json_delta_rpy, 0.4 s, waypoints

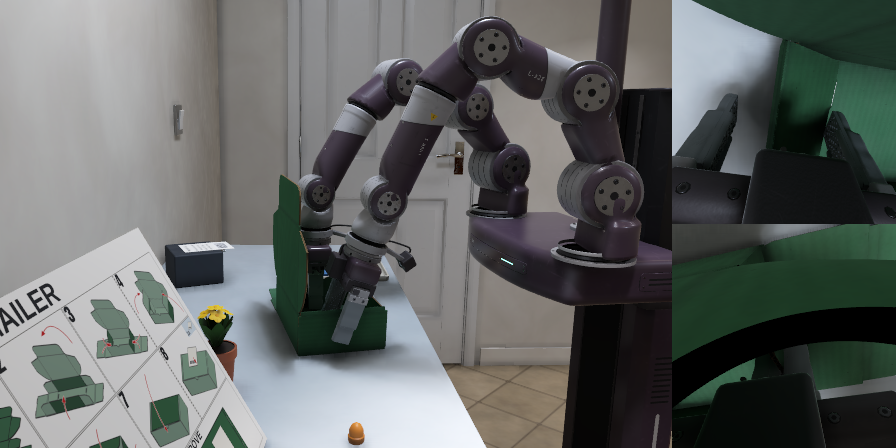R 474 -105 15, 0 0 -100, 6 -100 0, 7. L 469 120 51, 32 -7 -95, 6 -99 9, 81. Base. Camera 639 1087 413, -17 -97 -19, -99 17 1

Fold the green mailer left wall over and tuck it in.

{"right": {"position": {"x": -1.6, "y": 0.2, "z": -8.2}, "rotation": {"roll": 0.0, "pitch": 0.2, "yaw": 0.1}, "grip": 0.00}, "left": {"position": {"x": 10.8, "y": 3.0, "z": -9.0}, "rotation": {"roll": 1.5, "pitch": -14.8, "yaw": 0.6}, "grip": 0.85}, "base": {"forward": 0.0, "left": 0.1, "turn_left": 0.0}}
